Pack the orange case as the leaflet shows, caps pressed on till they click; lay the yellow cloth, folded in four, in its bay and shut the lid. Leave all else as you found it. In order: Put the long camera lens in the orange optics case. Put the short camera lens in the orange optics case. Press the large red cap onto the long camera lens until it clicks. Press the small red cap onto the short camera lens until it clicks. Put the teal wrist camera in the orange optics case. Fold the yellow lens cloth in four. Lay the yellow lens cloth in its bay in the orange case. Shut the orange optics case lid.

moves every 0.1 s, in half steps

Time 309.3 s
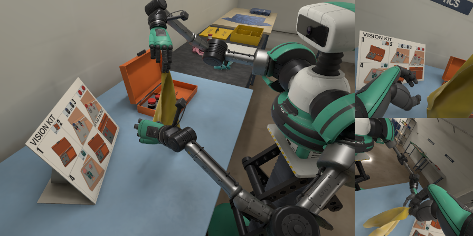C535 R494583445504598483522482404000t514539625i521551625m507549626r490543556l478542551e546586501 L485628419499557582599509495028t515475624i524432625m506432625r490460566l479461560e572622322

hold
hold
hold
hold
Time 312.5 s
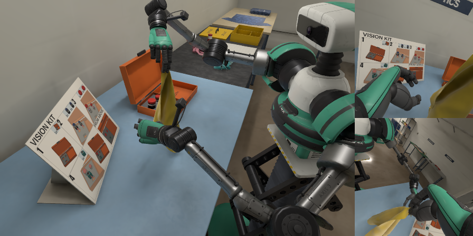C535 R494583445504598483522482404000t514539625i521551625m507549626r490543556l478542551e546586501 L485628419499557582599509495028t515475624i524432625m506432625r490460566l479461560e572622322

hold
hold
hold
hold
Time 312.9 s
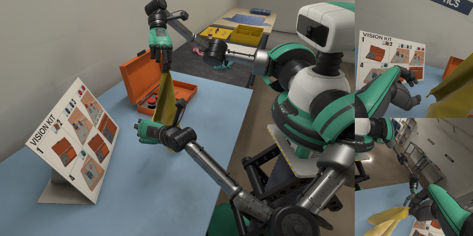C535 R494583445504598483522482404000t514539625i521551625m507549626r490543556l478542551e546586501 L485628419499557582599509495028t515475624i524432625m506432625r490460566l479461560e572622322

hold
hold
hold
hold
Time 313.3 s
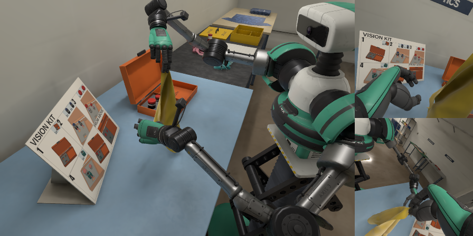C535 R494583445504598483522482404000t514539625i521551625m507549626r490543556l478542551e546586501 L485628419499557582599509495028t515475624i524432625m506432625r490460566l479461560e572622322

hold
hold
hold
hold
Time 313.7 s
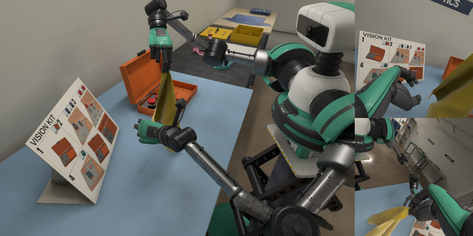C535 R494583445504598483522482404000t514539625i521551625m507549626r490543556l478542551e546586501 L485628419499557582599509495028t515475624i524432625m506432625r490460566l479461560e572622322

hold
hold
hold
hold
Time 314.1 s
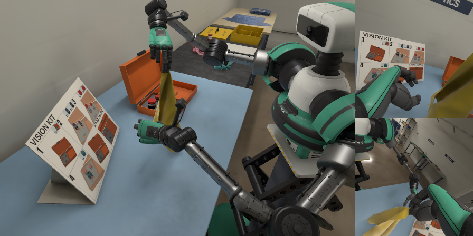C535 R494583445504598483522482404000t514539625i521551625m507549626r490543556l478542551e546586501 L485628419499557582599509495028t515475624i524432625m506432625r490460566l479461560e572622322

hold
hold
hold
hold
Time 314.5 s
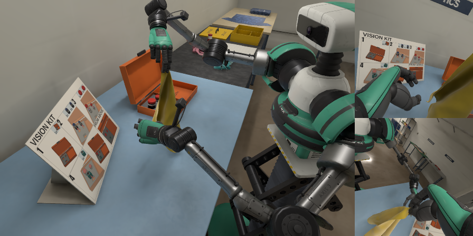C535 R494583445504598483522482404000t514539625i521551625m507549626r490543556l478542551e546586501 L485628419499557582599509495028t515475624i524432625m506432625r490460566l479461560e572622322

hold
hold
hold
hold
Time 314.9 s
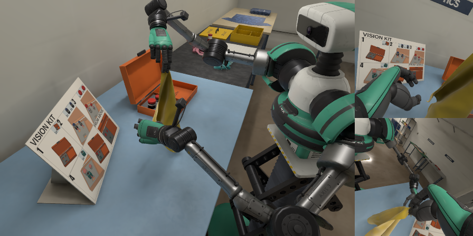C535 R494583445504598483522482404000t514539625i521551625m507549626r490543556l478542551e546586501 L485628419499557582599509495028t515475624i524432625m506432625r490460566l479461560e572622322

hold
hold
hold
hold
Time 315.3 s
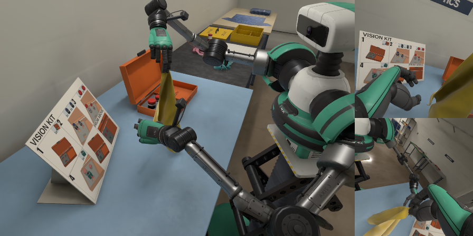C535 R494583445504598483522482404000t514539625i521551625m507549626r490543556l478542551e546586501 L485628419499557582599509495028t515475624i524432625m506432625r490460566l479461560e572622322

hold
hold
hold
hold
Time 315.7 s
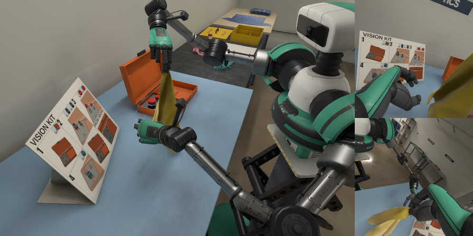C535 R494583445504598483522482404000t514539625i521551625m507549626r490543556l478542551e546586501 L485628419499557582599509495028t515475624i524432625m506432625r490460566l479461560e572622322

hold
hold
hold
hold
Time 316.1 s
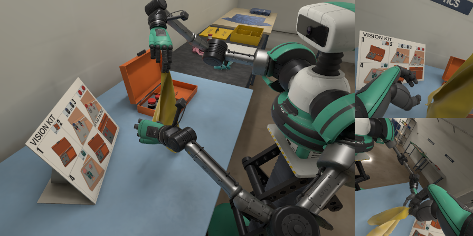C535 R494583445504598483522482404000t514539625i521551625m507549626r490543556l478542551e546586501 L485628419499557582599509495028t515475624i524432625m506432625r490460566l479461560e572622322

hold
hold
hold
hold
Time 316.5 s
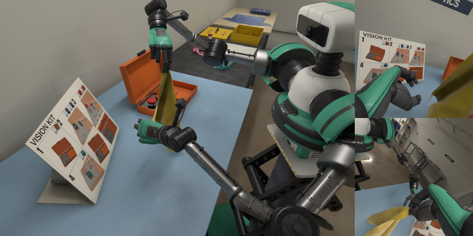C535 R494583445504598483522482404000t514539625i521551625m507549626r490543556l478542551e546586501 L485628419499557582599509495028t515475624i524432625m506432625r490460566l479461560e572622322

hold
hold
hold
hold
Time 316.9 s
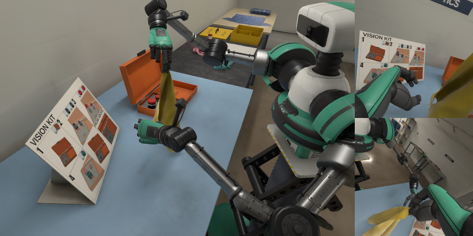C535 R494583445504598483522482404000t514539625i521551625m507549626r490543556l478542551e546586501 L485628419499557582599509495028t515475624i524432625m506432625r490460566l479461560e572622322

hold
hold
hold
hold
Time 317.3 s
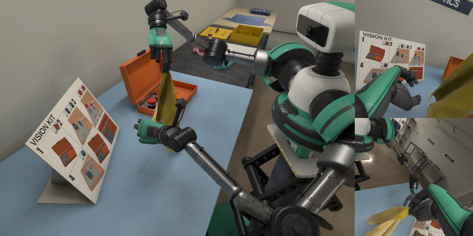C535 R494583445504598483522482404000t514539625i521551625m507549626r490543556l478542551e546586501 L485628419499557582599509495028t515475624i524432625m506432625r490460566l479461560e572622322

hold
hold
hold
hold
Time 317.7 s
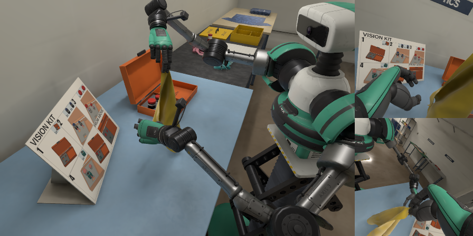C535 R494583445504598483522482404000t514539625i521551625m507549626r490543556l478542551e546586501 L485628419499557582599509495028t515475624i524432625m506432625r490460566l479461560e572622322

hold
hold
hold
hold
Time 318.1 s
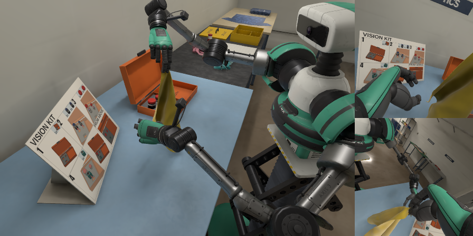C535 R494583445504598483522482404000t514539625i521551625m507549626r490543556l478542551e546586501 L485628419499557582599509495028t515475624i524432625m506432625r490460566l479461560e572622322

hold
hold
hold
hold
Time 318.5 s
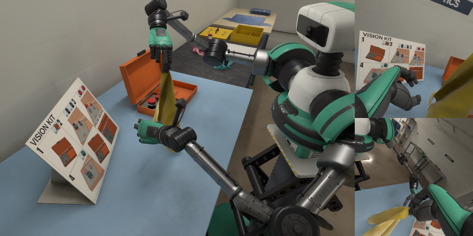C535 R494583445504598483522482404000t514539625i521551625m507549626r490543556l478542551e546586501 L485628419499557582599509495028t515475624i524432625m506432625r490460566l479461560e572622322

hold
hold
hold
hold
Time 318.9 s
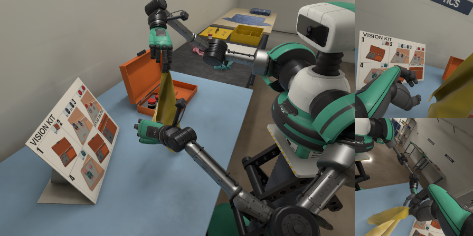C535 R494583445504598483522482404000t514539625i521551625m507549626r490543556l478542551e546586501 L485628419499557582599509495028t515475624i524432625m506432625r490460566l479461560e572622322

hold
hold
hold
hold
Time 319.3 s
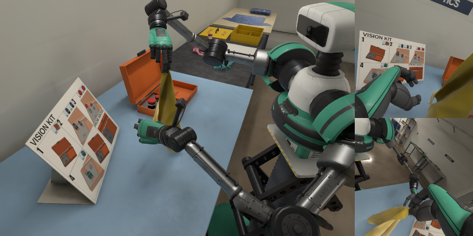C535 R494583445504598483522482404000t514539625i521551625m507549626r490543556l478542551e546586501 L485628419499557582599509495028t515475624i524432625m506432625r490460566l479461560e572622322

hold
hold
hold
hold
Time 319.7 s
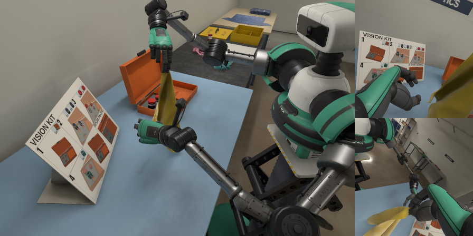C535 R494583445504598483522482404000t514539625i521551625m507549626r490543556l478542551e546586501 L485628419499557582599509495028t515475624i524432625m506432625r490460566l479461560e572622322

hold
hold
hold
hold
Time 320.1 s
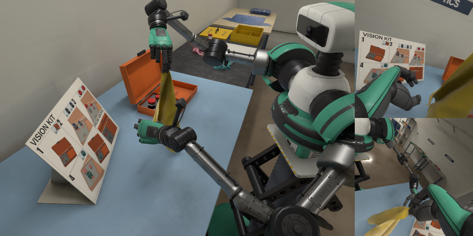C535 R494583445504598483522482404000t514539625i521551625m507549626r490543556l478542551e546586501 L485628419499557582599509495028t515475624i524432625m506432625r490460566l479461560e572622322

hold
hold
hold
hold
